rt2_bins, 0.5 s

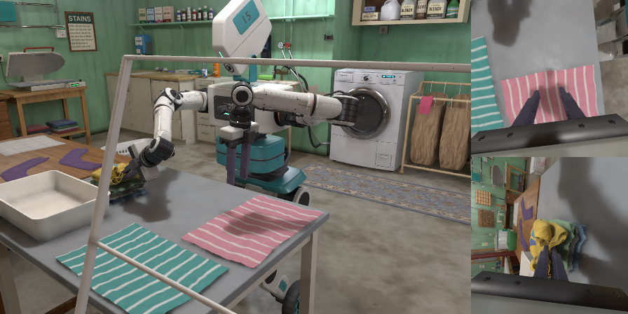R 545 -174 89, -2 -85 -53, 1 53 -85, 7. L 432 247 140, -1 -9 -100, -100 1 0, 51. Base. Camera 1289 941 553, -74 -60 -30, -63 78 -1

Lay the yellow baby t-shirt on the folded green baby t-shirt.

0 128 128 128 129 127 127 208 128 128 128 128 128 128 153 128 128 128
